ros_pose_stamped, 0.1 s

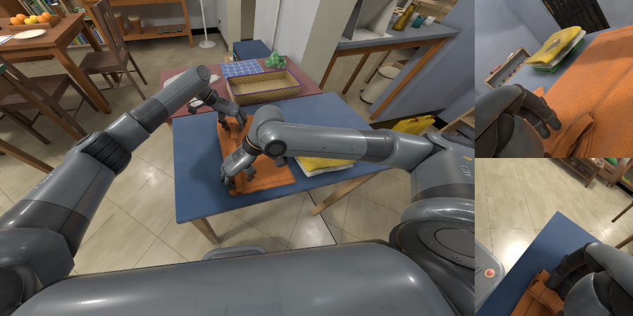R 355 -42 30, -6 -15 -99, -15 98 -14, 41, tips 16 18 123, 26 76 125, 6 75 125, -15 76 121. L 607 -41 26, -5 -18 -98, 24 95 -18, 41, tips 16 -18 123, 26 -76 125, 6 -76 124, -15 -76 121. Camera 122 -7 498, 57 -6 -82, -10 -99 0
right_pose: {position: {x: 0.3548, y: -0.0422, z: 0.0304}, orientation: {x: 0.074, y: -0.994, z: 0.074, w: 0.034}}
right_gripper: {position: 0.0409}
right_thumb: {thumb_x: 0.0163, thumb_y: 0.0181, thumb_z: 0.1233}
right_index: {index_x: 0.0261, index_y: 0.0756, index_z: 0.1247}
right_middle: {middle_x: 0.0056, middle_y: 0.0754, middle_z: 0.1246}
right_ring: {ring_x: -0.0152, ring_y: 0.0758, ring_z: 0.1211}
left_pose: {position: {x: 0.6073, y: -0.0414, z: 0.0264}, orientation: {x: -0.121, y: -0.988, z: 0.091, w: 0.012}}
left_gripper: {position: 0.0410}
left_thumb: {thumb_x: 0.0164, thumb_y: -0.0182, thumb_z: 0.1232}
left_index: {index_x: 0.0261, index_y: -0.0756, index_z: 0.1248}
left_middle: {middle_x: 0.0056, middle_y: -0.0758, middle_z: 0.1245}
left_ring: {ring_x: -0.0152, ring_y: -0.0758, ring_z: 0.1210}

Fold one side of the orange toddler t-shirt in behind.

right_pose: {position: {x: 0.3552, y: -0.0427, z: 0.0295}, orientation: {x: 0.074, y: -0.993, z: 0.083, w: 0.033}}
right_gripper: {position: 0.0413}
right_thumb: {thumb_x: 0.0165, thumb_y: 0.0184, thumb_z: 0.1234}
right_index: {index_x: 0.0261, index_y: 0.0758, index_z: 0.1247}
right_middle: {middle_x: 0.0056, middle_y: 0.0755, middle_z: 0.1246}
right_ring: {ring_x: -0.0150, ring_y: 0.0753, ring_z: 0.1211}
left_pose: {position: {x: 0.6067, y: -0.0424, z: 0.0258}, orientation: {x: -0.121, y: -0.987, z: 0.103, w: 0.015}}
left_thumb: {thumb_x: 0.0166, thumb_y: -0.0182, thumb_z: 0.1233}
left_index: {index_x: 0.0260, index_y: -0.0753, index_z: 0.1248}
left_middle: {middle_x: 0.0056, middle_y: -0.0752, middle_z: 0.1244}
left_ring: {ring_x: -0.0150, ring_y: -0.0753, ring_z: 0.1210}
